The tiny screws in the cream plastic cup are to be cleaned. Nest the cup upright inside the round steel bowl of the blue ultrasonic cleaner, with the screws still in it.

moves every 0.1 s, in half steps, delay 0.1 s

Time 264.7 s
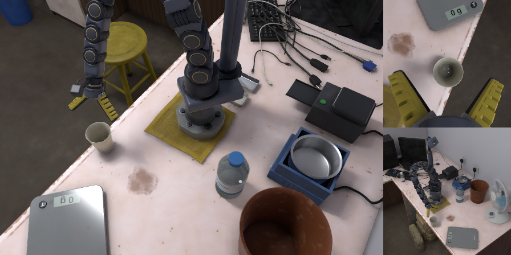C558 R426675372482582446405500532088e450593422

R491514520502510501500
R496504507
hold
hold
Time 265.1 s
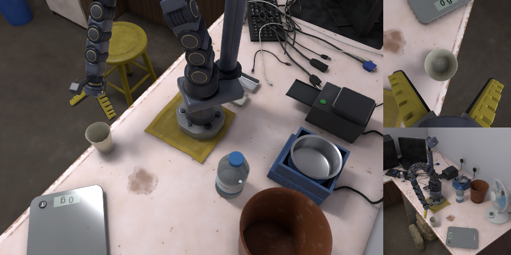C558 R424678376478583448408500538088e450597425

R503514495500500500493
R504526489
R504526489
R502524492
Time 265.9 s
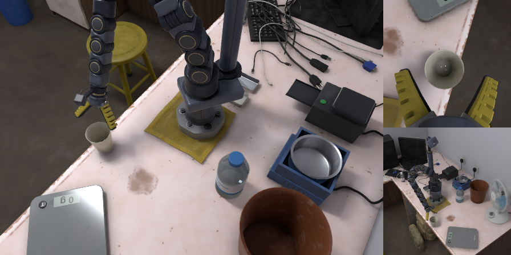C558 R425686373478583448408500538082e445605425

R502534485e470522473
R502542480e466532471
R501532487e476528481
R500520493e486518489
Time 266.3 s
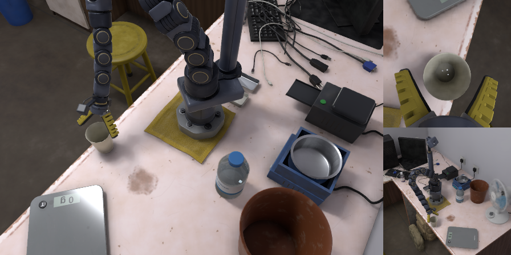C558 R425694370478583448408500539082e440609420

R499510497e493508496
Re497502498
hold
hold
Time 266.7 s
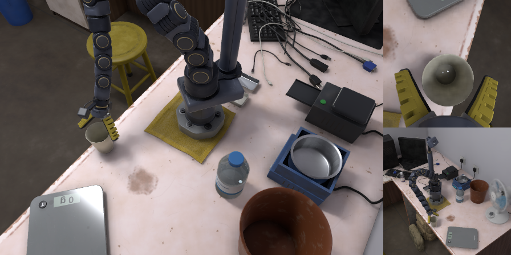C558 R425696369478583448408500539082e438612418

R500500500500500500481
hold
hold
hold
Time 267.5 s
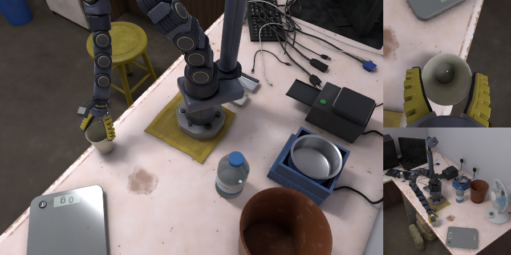C558 R425694369478583448408500539067e438611418

R505436487500490500500
R504442481500488500500
R507460481498486499500
R504480489
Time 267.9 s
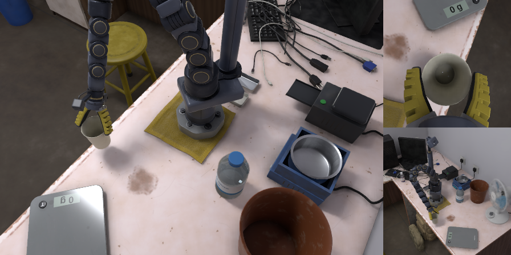C558 R426682366482583447405500531066e444601419

R500494496
hold
hold
R509490489500494500500
R520478477500486500500
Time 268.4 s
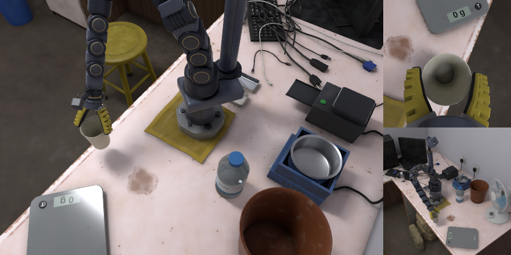C558 R427680365484583446404500529066e445600419

R535462460500474500500
R546448446500466500500
R556446440500464500500e521474476
R562448439500464500500
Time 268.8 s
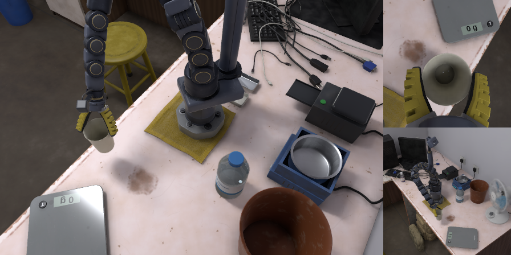C558 R434672357494583444401500511066e449595415

R568452440500462500500
R574452442498462499500
R577454441498464499500
R581458441500464500500
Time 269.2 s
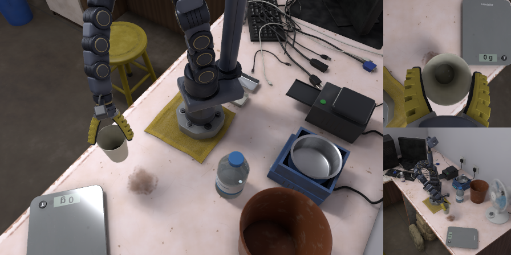C558 R449661344509583445401500483066e453589408

R584458445500464500500
R588460450501466498500e514486457
R589462452498468499500
R589462455498468499500
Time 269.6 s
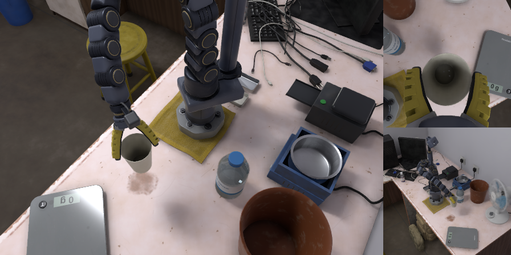C558 R467652331524583450410500457066e457584398

R593462460500468500500
R595462465500468500500
R596462471498468499500
R599464475500468500500e522486450
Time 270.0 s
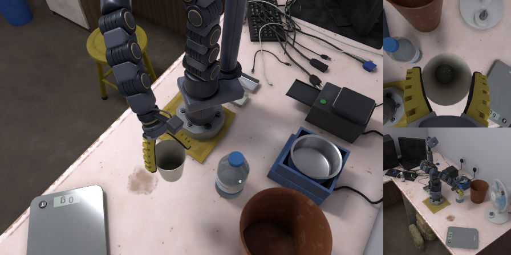C558 R488643323535583457423500436066e461580386

R601466483500470500500
R602468488498470499500
R604472497500470500500
R606480505501470498500
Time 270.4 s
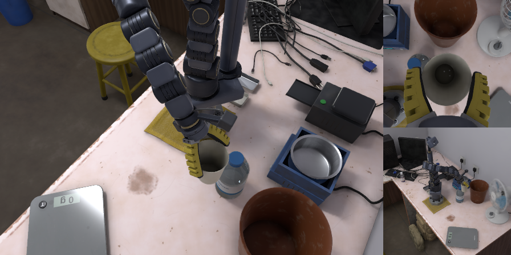C558 R510636318545583466440499420066e468576376

R609490516501470498500e543492455
R606500525500472500500e545496459
R602512532498472499500e550496462
R597524536498472499500e556500461
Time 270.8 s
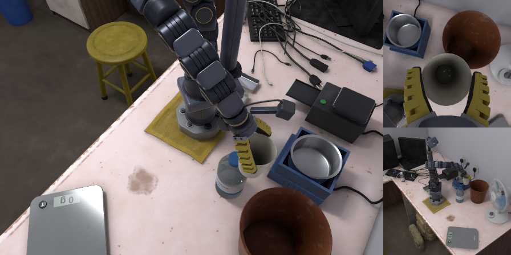C558 R533633321551583478460500408066e478573366

R592538541500474500500
R587548542500478500500
R579556542501478498500
R576562540501478498500
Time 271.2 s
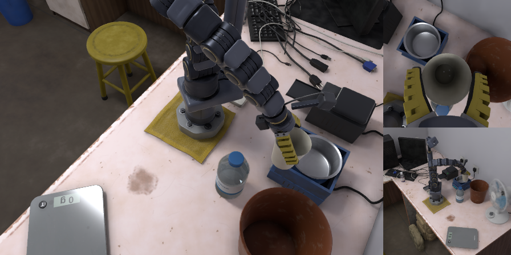C558 R554641330554583488478500402066e492573357

R571564537500480500500
R562560532500482500500
R545546522500488500500
R528528512498492499500
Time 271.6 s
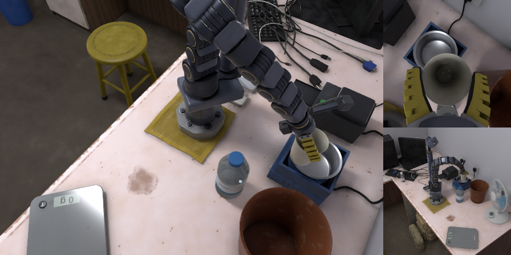C558 R570655338556583497494500400066e509579348

R514514504
hold
hold
hold
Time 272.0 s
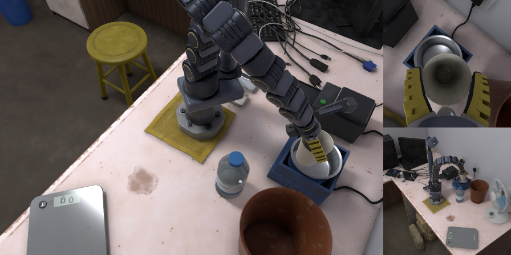C558 R574659340556583498498500400066e514581346

hold
R512500507500498500500
R527504514500494500500
R535518519500492500500
R539534521500490500500
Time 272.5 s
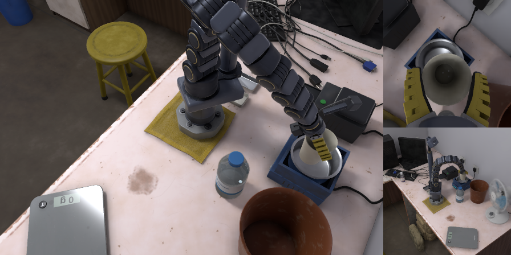C558 R578659341556583500500500400066e516581346

R532548517500492500500
R522556511500494500500
R509558508500496500500
R504554505
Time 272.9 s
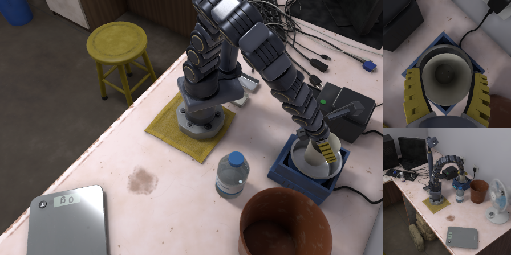C558 R584670345556583503506500400066e527588342

R502544501
R501534498500500500500
R498522499
R500514500
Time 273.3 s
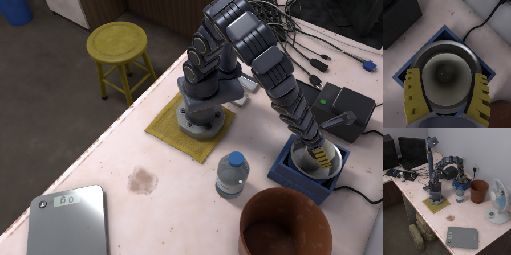C558 R584679345556583504507500400066e532595338

hold
R500502500
hold
hold
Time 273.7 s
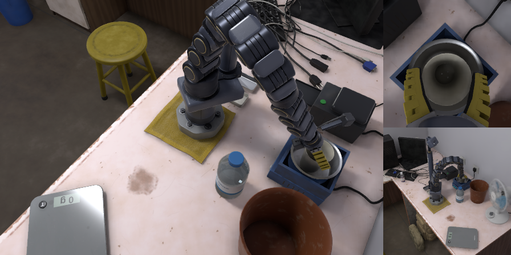C558 R584681345556583504507500400066e533597337

R500500500500500500522
hold
hold
hold
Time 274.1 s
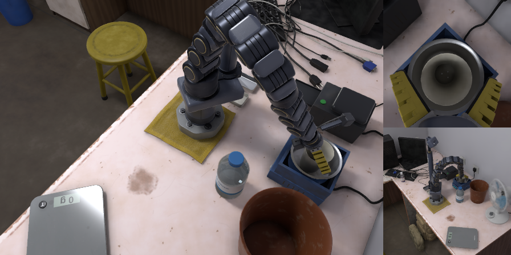C558 R584681345556583504507500400088e533597337

R498494499
R494482499
R489462498
R483444497
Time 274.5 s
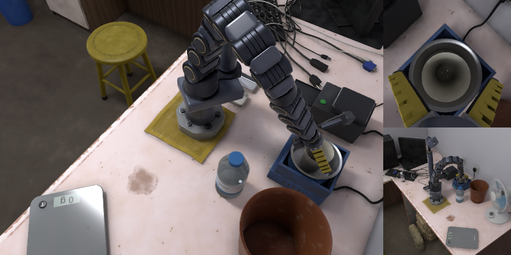C558 R583678345556583504507500400088e532595338

R480432498
R479430499
R480438498
R485452498e457476514
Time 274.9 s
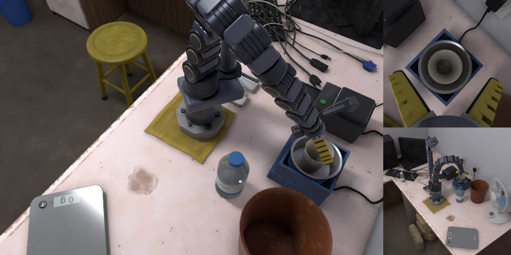C558 R579663344556583503507500400088e521585343

R491470499e471490506
R496488500e489496503
Re500498500
hold
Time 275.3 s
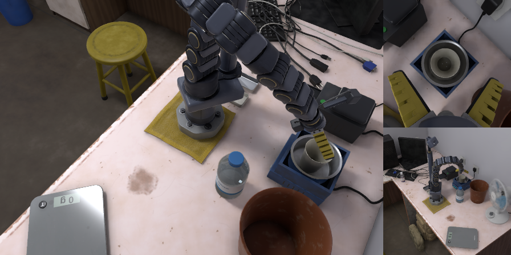C558 R577658344556583503507500400088e515582346

hold
hold
hold
hold
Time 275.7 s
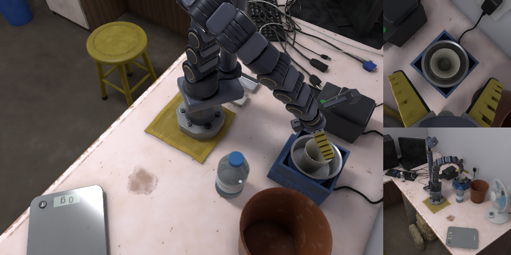C558 R577658344556583504507500400088e515582346

hold
hold
hold
hold
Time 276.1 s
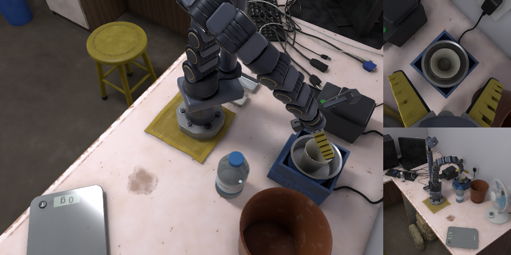C558 R577658344556583504507500400088e515582346

done
